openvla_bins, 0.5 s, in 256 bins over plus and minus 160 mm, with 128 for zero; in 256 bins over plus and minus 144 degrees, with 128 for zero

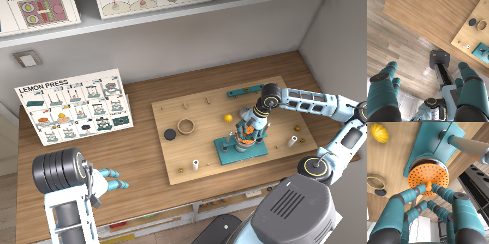R 248 52 1107, -25 64 72, 70 64 -33, 6, tips 19 -10 130, 19 12 130, -19 5 128, -19 -7 129. L -203 182 650, 0 46 89, 72 -61 32, 112, tips 19 66 131, 19 -66 131, -19 -66 131, -19 66 131. Base. Camera 2047, 0 -46 -89

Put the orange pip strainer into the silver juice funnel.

128 129 128 128 128 128 0 128 128 128 128 128 128 128 128 128 128 128 128 128 128 128 128 128 128 255 128 128 128 128 128 128 128 128 128 128 128 128 128 128 128
